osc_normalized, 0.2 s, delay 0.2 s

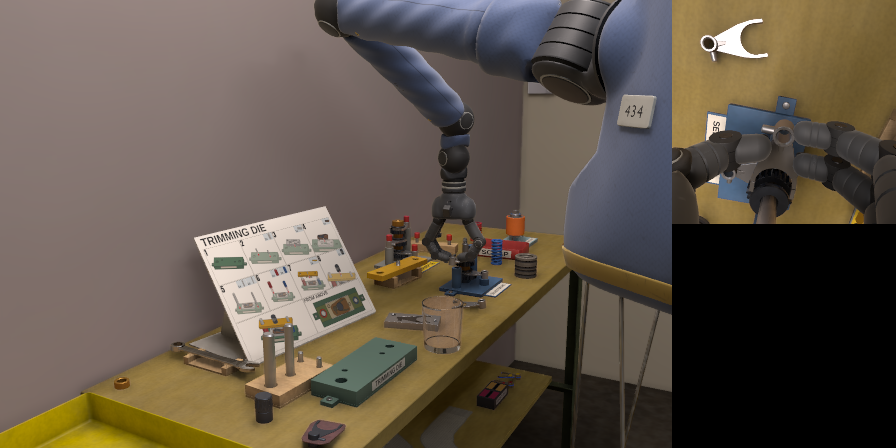R -84 -843 86, 1 3 -100, 66 -75 -2, 18, tips 0 -22 159, 15 17 160, -15 19 160. Base. Camera 872 623 573, -39 -90 -22, -92 40 -3

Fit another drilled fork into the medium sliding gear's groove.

[-0.005, -0.003, -0.027, 0.002, 0.021, 0.000, 0.96, 0.000, 0.000, 0.000, 0.000, 0.000, 0.000, 0.000, 0.000, 0.000, 0.000, 0.000, 0.000]
